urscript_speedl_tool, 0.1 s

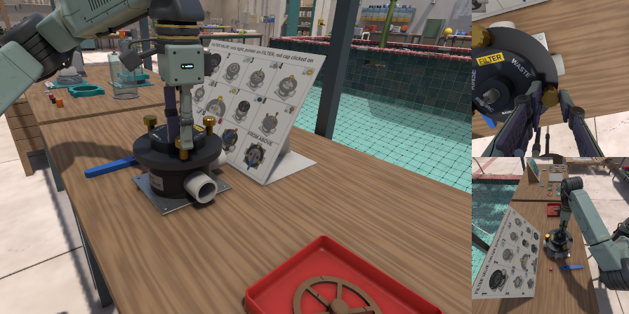R -84 185 447, 0 100 0, 42 0 -91, 25. Camera 331, 1 45 89, 100 -3 0

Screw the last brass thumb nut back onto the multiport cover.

speedl(in_tool([0.000, -0.001, 0.000, 0.00, 0.01, 1.72]), a=5)
rq_move(213)
